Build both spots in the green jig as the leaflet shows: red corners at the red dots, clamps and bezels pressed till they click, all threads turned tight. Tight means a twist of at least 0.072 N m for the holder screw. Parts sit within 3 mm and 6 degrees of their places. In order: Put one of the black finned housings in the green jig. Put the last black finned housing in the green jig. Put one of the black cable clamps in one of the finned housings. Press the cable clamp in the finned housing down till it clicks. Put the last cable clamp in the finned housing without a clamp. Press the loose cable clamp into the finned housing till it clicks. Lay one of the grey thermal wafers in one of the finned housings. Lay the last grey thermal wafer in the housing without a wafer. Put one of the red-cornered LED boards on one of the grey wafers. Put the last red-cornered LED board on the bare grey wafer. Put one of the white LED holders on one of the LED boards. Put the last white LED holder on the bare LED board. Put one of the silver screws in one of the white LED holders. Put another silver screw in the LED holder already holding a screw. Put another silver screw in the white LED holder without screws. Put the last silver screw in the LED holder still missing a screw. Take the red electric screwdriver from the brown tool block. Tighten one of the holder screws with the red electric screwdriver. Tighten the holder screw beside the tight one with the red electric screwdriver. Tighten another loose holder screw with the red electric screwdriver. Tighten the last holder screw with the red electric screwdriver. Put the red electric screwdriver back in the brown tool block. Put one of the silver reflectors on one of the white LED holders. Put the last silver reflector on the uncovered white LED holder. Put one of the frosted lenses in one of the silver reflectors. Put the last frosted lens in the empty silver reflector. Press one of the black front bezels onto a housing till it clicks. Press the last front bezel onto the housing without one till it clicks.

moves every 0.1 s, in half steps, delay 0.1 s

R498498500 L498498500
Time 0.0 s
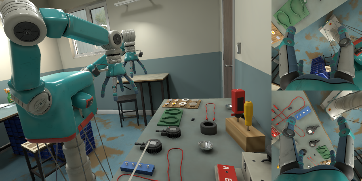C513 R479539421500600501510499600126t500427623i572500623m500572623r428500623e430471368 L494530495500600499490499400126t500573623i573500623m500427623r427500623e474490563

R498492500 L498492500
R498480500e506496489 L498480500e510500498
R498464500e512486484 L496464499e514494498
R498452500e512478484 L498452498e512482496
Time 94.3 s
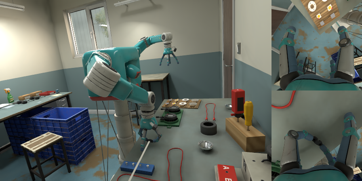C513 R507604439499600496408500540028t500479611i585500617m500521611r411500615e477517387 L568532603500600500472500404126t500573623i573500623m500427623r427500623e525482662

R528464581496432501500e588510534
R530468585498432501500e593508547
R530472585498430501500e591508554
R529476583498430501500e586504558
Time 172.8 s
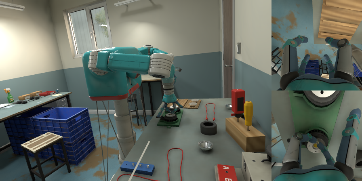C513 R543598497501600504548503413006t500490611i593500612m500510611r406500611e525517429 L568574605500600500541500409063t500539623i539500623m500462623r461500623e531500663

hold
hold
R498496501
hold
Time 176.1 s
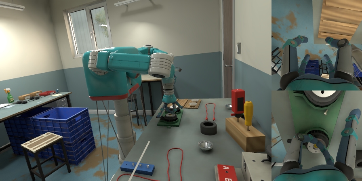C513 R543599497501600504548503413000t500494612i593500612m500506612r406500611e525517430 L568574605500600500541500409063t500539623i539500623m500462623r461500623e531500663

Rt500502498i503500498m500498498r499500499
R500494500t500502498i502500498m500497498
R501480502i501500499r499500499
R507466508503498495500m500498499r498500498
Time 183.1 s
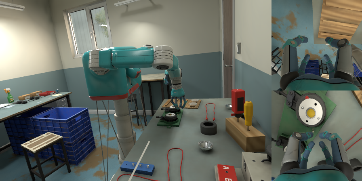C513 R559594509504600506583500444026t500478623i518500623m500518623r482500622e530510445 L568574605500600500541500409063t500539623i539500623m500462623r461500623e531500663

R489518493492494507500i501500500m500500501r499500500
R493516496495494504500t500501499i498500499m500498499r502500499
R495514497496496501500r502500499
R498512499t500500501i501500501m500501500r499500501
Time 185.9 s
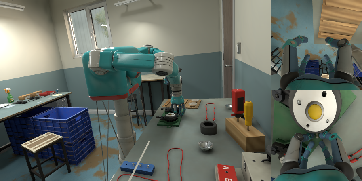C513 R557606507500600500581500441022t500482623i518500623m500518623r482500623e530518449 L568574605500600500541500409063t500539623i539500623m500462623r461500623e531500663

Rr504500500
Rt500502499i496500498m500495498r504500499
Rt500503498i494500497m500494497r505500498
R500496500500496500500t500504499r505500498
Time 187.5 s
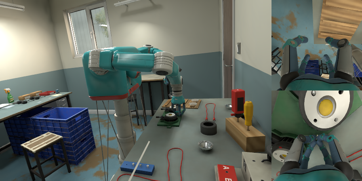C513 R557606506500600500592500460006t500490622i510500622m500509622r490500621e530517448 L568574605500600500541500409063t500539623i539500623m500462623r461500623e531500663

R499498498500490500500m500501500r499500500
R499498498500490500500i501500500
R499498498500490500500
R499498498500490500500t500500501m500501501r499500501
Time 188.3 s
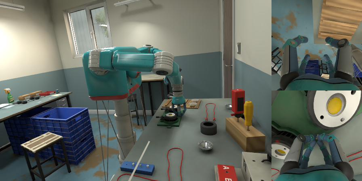C513 R558606505500600500597500474007t500489622i510500622m500509622r489500622e530517447 L568574605500600500541500409063t500539623i539500623m500462623r461500623e531500663

R500498500500490500500r500500501
R500498500500490500500t500499501i500500501m500501501r499500501
R500498500500490500500
R500498500500490500500i501500501m500501501
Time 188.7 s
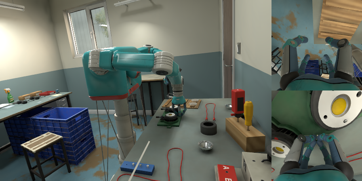C513 R558606505500600500598500481006t500489623i510500622m500509622r489500622e530517447 L568574605500600500541500409063t500539623i539500623m500462623r461500623e531500663

R500498500500490500500r499500500
hold
hold
R500498500500494500500
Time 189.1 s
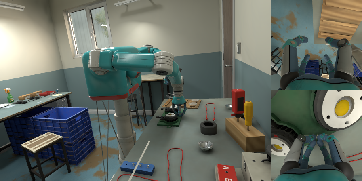C513 R558606505499600500599501487008t500489623i511500623m500510623r489500622e530517447 L568574605500600500541500409063t500539623i539500623m500462623r461500623e531500663

R500498500500490500500m500501500
R500498500500490500500
R499498498500490500500
R499498498500490500500
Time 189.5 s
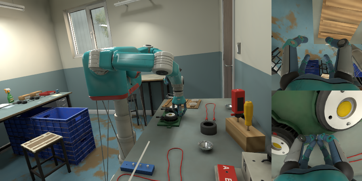C513 R558606504499600500600501494009t500488623i511500623m500511623r488500622e530517447 L568574605500600500541500409063t500539623i539500623m500462623r461500623e531500663

R500498500500490500500
R500498500500490500500
R500498500499490498500
R499498498499490498500
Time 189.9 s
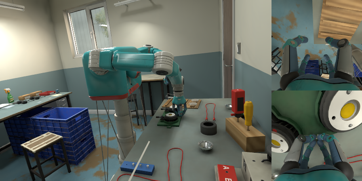C513 R559606504500600500600500501009t500488623i511500623m500511623r488500622e530517447 L568574605500600500541500409063t500539623i539500623m500462623r461500623e531500663

R499498498500490500500
R500498500500490500500
R500498500500490500500
R498498501500490500500t500499500m500501500
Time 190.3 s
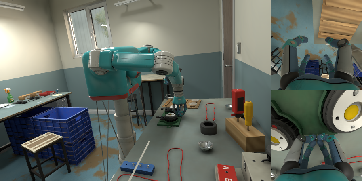C513 R559606504500600500600500509009t500488623i511500623m500511623r488500622e530517447 L568574605500600500541500409063t500539623i539500623m500462623r461500623e531500663

R500498500500490500500t500501500m500499500
R500498500500488500500t500499500m500501500
R500498500500490500500
R498498501500490500500
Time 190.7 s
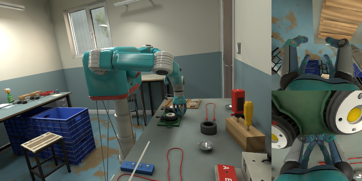C513 R559606504500600500599500516009t500488623i511500623m500511623r488500622e530517447 L568574605500600500541500409063t500539623i539500623m500462623r461500623e531500663

R500496500500490500500
R500496500500490500500
R499496498498490501500
R499498498498490501500i502500500m500501501r499500501
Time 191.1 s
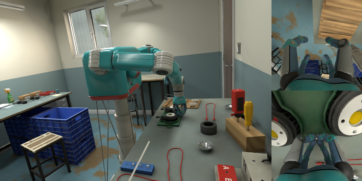C513 R559606504500600500597500524011t500487623i511500623m500512623r488500622e530516447 L568574605500600500541500409063t500539623i539500623m500462623r461500623e531500663

R500498500500490500500
R500498500500492500500
R498498501500496500500
R498498501
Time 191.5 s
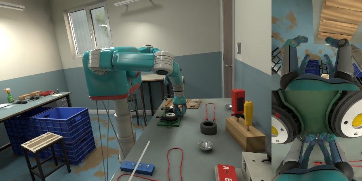C513 R559606504500600500595500530012t500487623i513500623m500513623r487500623e530516447 L568574605500600500541500409063t500539623i539500623m500462623r461500623e531500663

hold
hold
R500498500500498500500
R500498500500494500500
R500496500500490500500
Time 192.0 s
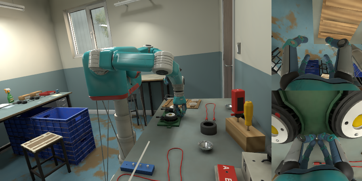C513 R559606504500600500595500531012t500487623i513500623m500513624r487500623e530516447 L568574605500600500541500409063t500539623i539500623m500462623r461500623e531500663

R500496500500490500500
R500498500500490500500
R498498501500492500500
R498498501500494500500
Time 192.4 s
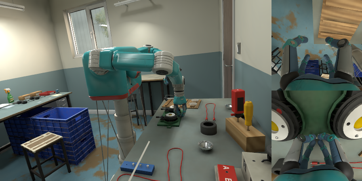C513 R560606504500600500593500538012t500487623i513500623m500513624r487500623e530516447 L568574605500600500541500409063t500539623i539500623m500462623r461500623e531500663

hold
hold
hold
hold
R498498501500496500500
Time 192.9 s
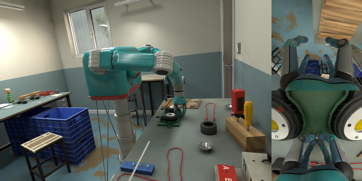C513 R560606504500600500592500540012t500487623i513500623m500513624r487500623e530516448 L568574605500600500541500409063t500539623i539500623m500462623r461500623e531500663

R498498501500490500500
R498498501500490500500
R498496501500490500500
R500496500500490500500
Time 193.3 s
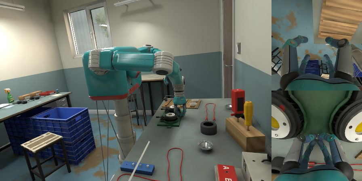C513 R560606504500600500589500546012t500487623i513500623m500513624r487500623e530517448 L568574605500600500541500409063t500539623i539500623m500462623r461500623e531500663

R500498500500488500500
R498498501500488500500
R498498501500490500500
R500498500502490499500
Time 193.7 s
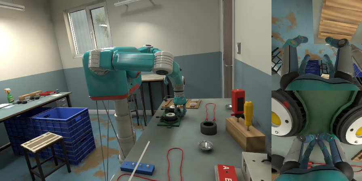C513 R560606504500600500585500553012t500487623i513500623m500513624r487500623e530516448 L568574605500600500541500409063t500539623i539500623m500462623r461500623e531500663

R500498500502490499500
R498496501500490500500
R498496501500490500500
R498498501500490500500
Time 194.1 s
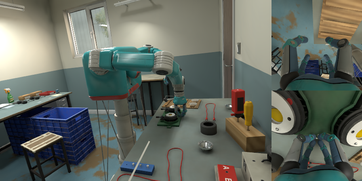C513 R560606504500600500580500560012t500487623i513500623m500513624r487500623e530516447 L568574605500600500541500409063t500539623i539500623m500462623r461500623e531500663

R498498499500490500500
hold
Rt500496500i504500500m500504500r496500500
Rt500495500i505500500m500505500r495500500
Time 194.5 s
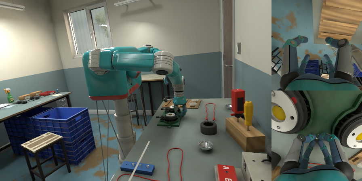C513 R559606504500600500577500564012t500487623i513500623m500513624r487500623e530516447 L568574605500600500541500409063t500539623i539500623m500462623r461500623e531500663

hold
hold
R500496500
R500484500
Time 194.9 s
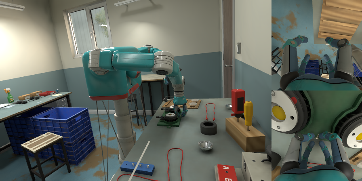C513 R560606504500600500577500564021t500483623i518500623m500517624r482500623e530516447 L568574605500600500541500409063t500539623i539500623m500462623r461500623e531500663

R500472500
R498468501
R498470501
R498480501
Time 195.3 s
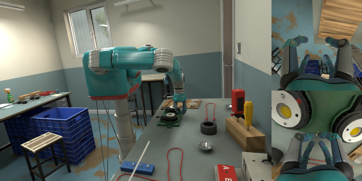C513 R560601504500600500577500564022t500482623i518500623m500518624r482500623e530513446 L568574605500600500541500409063t500539623i539500623m500462623r461500623e531500663

hold
hold
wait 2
R498478501
R498458501
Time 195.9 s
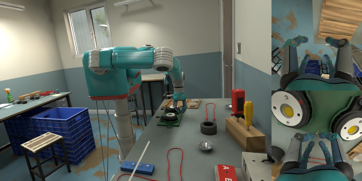C513 R560599504500600500577500564022t500482623i518500623m500518624r482500623e530512446 L568574605500600500541500409063t500539623i539500623m500462623r461500623e531500663

R500450500
R500456500
R500472500
R498490501
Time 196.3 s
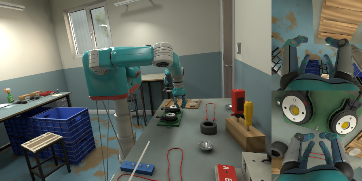C513 R560590504500600500577500564022t500482623i518500623m500518624r482500623e530506444 L568574605500600500541500409063t500539623i539500623m500462623r461500623e531500663

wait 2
Rt500499500
Rt500492503i511500503m500508502r488500503
Rt500474506i535500505m500526505r469500505
Rt500460503i564500495m500544502r441500496
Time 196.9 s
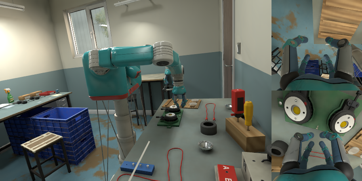C513 R560590504500600500577500564038t500474626i528500626m500525626r472500626e530506444 L568574605500600500541500409063t500539623i539500623m500462623r461500623e531500663

Rt500456498i564500486m500547498r439500488
Rt500467495i544500484m500534495r450500482
Rt500482495
Ri509500493r486500490
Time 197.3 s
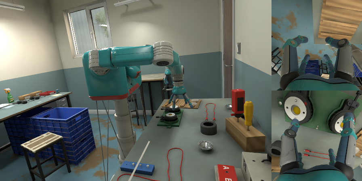C513 R560590504500600500577500564126t500429624i589500615m500570624r410500614e530506444 L568574605500600500541500409063t500539623i539500623m500462623r461500623e531500663

Rt500498499i507500494r494500495
R498496501t500504499i506500495m500497499r497500497
R498488501500502500500t500513500m500489499
R498478501500506500500
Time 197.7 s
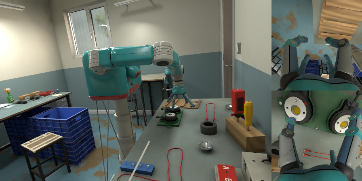C513 R559589504500600500577500564126t500430623i595500609m500570624r405500610e530506444 L568574605500600500541500409063t500539623i539500623m500462623r461500623e531500663

R498476501499514498500t500511500m500489500
R498478501498524499500t500507500m500488500
R498480501498532499500t500505500m500488500
R497484503499540498500t500504500m500489500
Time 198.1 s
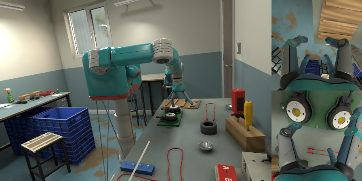C513 R559585504500600499587500550095t500445623i597500608m500553623r407500611e530502443 L568574605500600500541500409063t500539623i539500623m500462623r461500623e531500663

R496488501499544498500t500505500m500488499
R496490501499548498500t500507500m500488496
R496494501498550501500t500508500m500488493
R494496502498550501500t500508500m500487489
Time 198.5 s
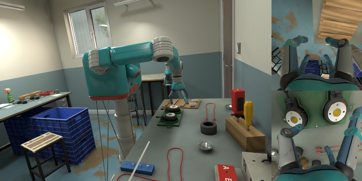C513 R559583504500600498599500516074t500452623i597500608m500539620r407500611e530501444 L568574605500600500541500409063t500539623i539500623m500462623r461500623e531500663

R495498504498548499500t500508497m500489491
R494500502498550499500t500508495m500489494
R496500501499550498500t500510492m500490498
R496502501500550500500t500512490m500488499
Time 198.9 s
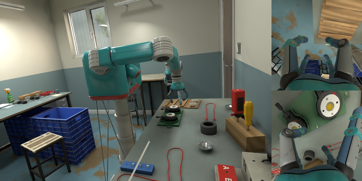C513 R558583504500600497599500484053t500461620i597500608m500527611r407500611e531501445 L568574605500600500541500409063t500539623i539500623m500462623r461500623e531500663

R496504501498550501500t500511492m500495500
R496504501498548501500t500509496m500495500e502498512
R496504501498548499500t500506499m500497500
R496506501498550499500t500505500
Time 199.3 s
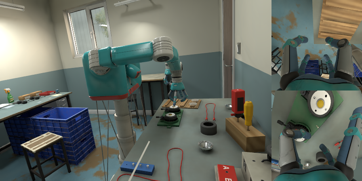C513 R557585504498600496584500445031t500474611i597500608m500519611r407500611e531500446 L568574605500600500541500409063t500539623i539500623m500462623r461500623e531500663

R494508502500550500500t500505500
R494508502500550500500t500507500
R496508501500550500500
R496510501498548501500t500500499
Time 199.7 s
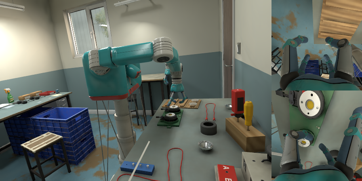C513 R557587505496600497561500421023t500480612i597500608m500517611r407500611e531502447 L568574605500600500541500409063t500539623i539500623m500462623r461500623e531500663

R496512501498548501500t500501498i498500501m500496498r498500498
R494512502500550500500t500499500i499500500m500499500r497500497
R494514502501550502500t500503499i498500501m500497498r498500498
R496516501501548502500i497500502r499500499
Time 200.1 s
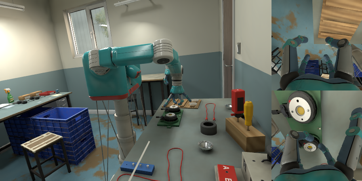C513 R556590505494600498528500404021t500481611i595500609m500515610r407500612e531503447 L568574605500600500541500409063t500539623i539500623m500462623r461500623e531500663

R496518501500550500500t500502501i501500500m500502501r497500497
R496520501500550500500i502500499
R494522502500546500500t500500501r497500497
R494526502500544500500m500501501
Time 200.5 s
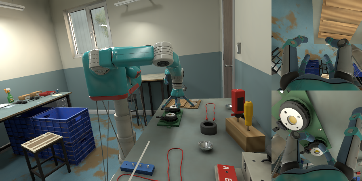C513 R555595505492600501487500401020t500483611i596500609m500517611r408500612e531507447 L568574605500600500541500409063t500539623i539500623m500462623r461500623e531500663

R496528501500538500500
R498528501501530502500i501500499
R498526501500518500500
R498520499500508500500
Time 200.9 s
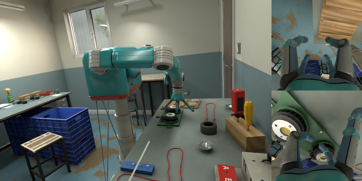C513 R555601506491600503466500406020t500483611i595500610m500517611r409500613e531511447 L568574605500600500541500409063t500539623i539500623m500462623r461500623e531500663

R498510499
hold
hold
hold
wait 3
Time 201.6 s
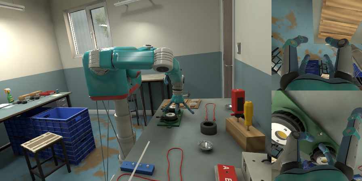C513 R555603505492600503465500406020t500483611i595500610m500517611r409500613e531513448 L568574605500600500541500409063t500539623i539500623m500462623r461500623e531500663

R508506498
R513514496500502500500
R511518497
R506518500
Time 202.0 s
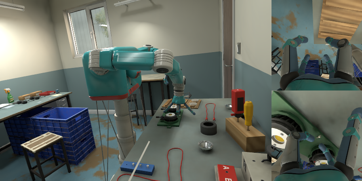C513 R557606505491600503464500407020t500483611i595500610m500517611r409500613e531515448 L568574605500600500541500409063t500539623i539500623m500462623r461500623e531500663

R500516500
R498514501
hold
hold
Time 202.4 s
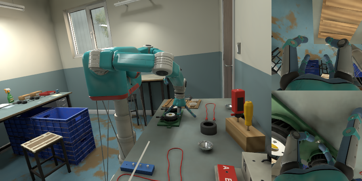C513 R557609505492600503464500407020t500483611i595500610m500517611r409500613e530518449 L568574605500600500541500409063t500539623i539500623m500462623r461500623e531500663

hold
R498498501
R498500501
hold
R498502501
hold
hold
R498500501t500499501
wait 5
Rt500504501m500495500r495500495
hold
hold
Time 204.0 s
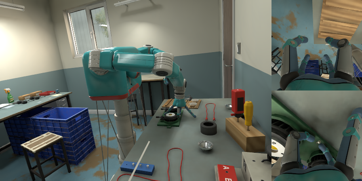C513 R557609505492600503464500407018t500484611i595500610m500516611r409500613e530518449 L568574605500600500541500409063t500539623i539500623m500462623r461500623e531500663

Rt500504500m500495500
Rt500504500m500495500
Rt500504501
Rt500504501m500496501
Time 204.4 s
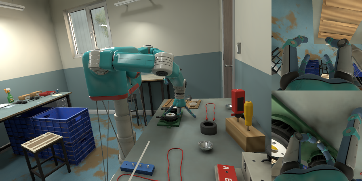C513 R557610505492600503464500407005t500491610i595500610m500509611r408500612e530518450 L568574605500600500541500409063t500539623i539500623m500462623r461500623e531500663

Rt500504501m500496501
Rt500504501m500501501
R499500498t500500499i501500499m500498498r496500497
Rt500502497i498500501m500495495r499500499
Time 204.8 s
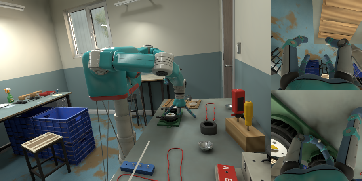C513 R557609505492600503464500407000t500495611i595500610m500507611r408500612e530518450 L568574605500600500541500409063t500539623i539500623m500462623r461500623e531500663

Ri496500504r502500501
Ri495500504m500494497r505500504
Ri496500503r505500504
Ri497500502r505500504
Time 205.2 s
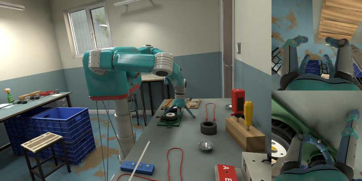C513 R557610505492600503464500407000t500494610i590500614m500507610r409500613e530518449 L568574605500600500541500409063t500539623i539500623m500462623r461500623e531500663

Rt500503499i496500503m500495497r506500504
hold
Ri496500503
Ri499500501r503500502
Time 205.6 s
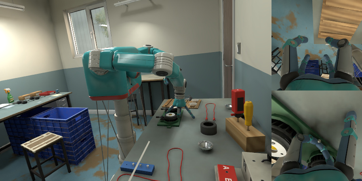C513 R557610505492600503464500407000t500494610i587500616m500506611r415500617e530518449 L568574605500600500541500409063t500539623i539500623m500462623r461500623e531500663

hold
hold
R498490501
R498484501
R498480501
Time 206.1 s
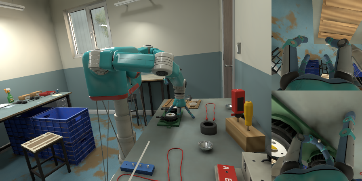C513 R557609505492600503464500407000t500494611i587500616m500506611r417500619e530518449 L568574605500600500541500409063t500539623i539500623m500462623r461500623e531500663

R498480501
R500486500t500502499i501500499m500496498r499500499
Rt500501499i502500499m500497498r498500498
Ri503500498r497500498
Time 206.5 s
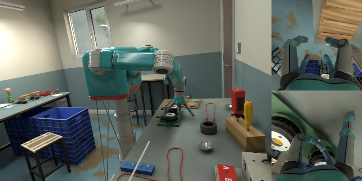C513 R557606505492600503464500407000t500494611i587500616m500506611r418500619e531515448 L568574605500600500541500409063t500539623i539500623m500462623r461500623e531500663

hold
Ri503500498
hold
hold
R498486501499500496500
